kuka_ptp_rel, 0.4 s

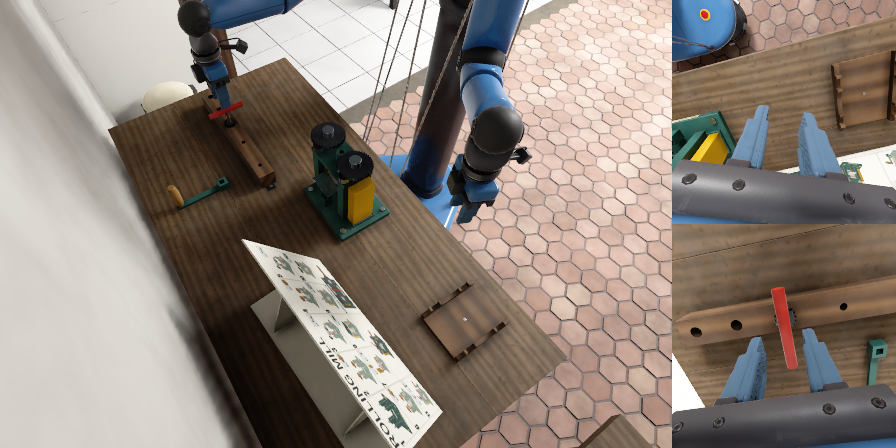R joints -4 25 72 0 -97 4, 582 -179 138, 0 1 -100, 0 100 1, 39. L joints 45 3 112 0 -114 -70, 334 470 191, 0 0 -100, 42 91 0, 33. Torso joints 833. Base. Camera 796 718 880, -28 -45 -85, -83 55 -1

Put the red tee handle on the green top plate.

R: PTP_REL {A1 -0.27, A2 0.22, A3 -6.00, A4 -0.22, A5 5.72, A6 0.46}
R: GRIP(0.1)
L: GRIP(32.1)
